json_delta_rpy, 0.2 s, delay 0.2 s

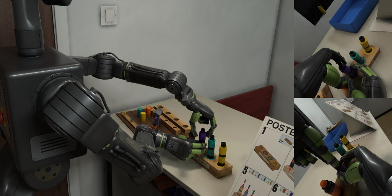R 591 -38 822, 96 -7 -27, -8 -100 0, 17, tips 16 30 124, 24 62 125, 7 62 125, -10 43 56, -22 41 51. L 596 -35 867, 0 0 -100, -87 50 0, 31, tips 15 -24 124, 23 -70 125, 6 -70 125, -10 -40 65, -21 -39 59. Base. Camera -164 -784 1405, 53 77 -36, 83 -56 2

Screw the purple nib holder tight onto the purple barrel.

{"right": {"grip": 0.03}, "left": {"position": {"x": -0.1, "y": -1.1, "z": 0.0}, "rotation": {"roll": -0.1, "pitch": 0.1, "yaw": 22.5}}}
